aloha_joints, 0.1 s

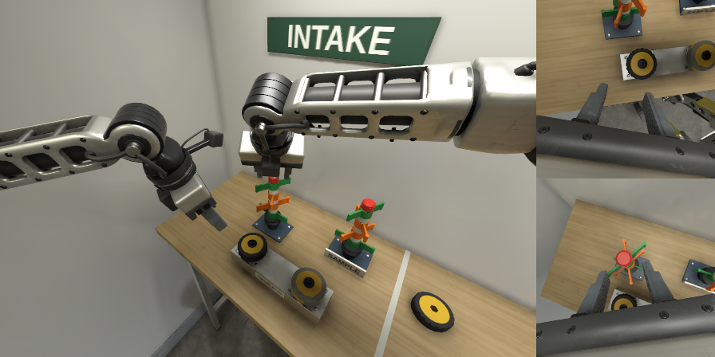R joints 106 -5 -100 80 -101 73 78, 490 128 1066, 48 11 -87, 20 -98 -1, 48. L joints 75 72 -70 132 -96 78 19, 374 218 1023, 26 -23 -94, -65 -76 0, 51. Torso joints 453. Base. Camera 123 26 1340, 76 24 -61, 30 -95 0
[1.305, 1.263, -1.228, 2.309, -1.682, 1.356, 0.331, 0.46, 1.848, -0.093, -1.748, 1.397, -1.769, 1.275, 1.355, 0.44, 0.453, 0.000, 0.000, 0.000]

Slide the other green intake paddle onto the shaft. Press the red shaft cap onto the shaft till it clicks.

[1.305, 1.262, -1.228, 2.309, -1.682, 1.357, 0.331, 0.46, 1.918, -0.053, -1.696, 1.536, -1.730, 1.344, 1.435, 0.44, 0.453, 0.000, 0.000, 0.000]
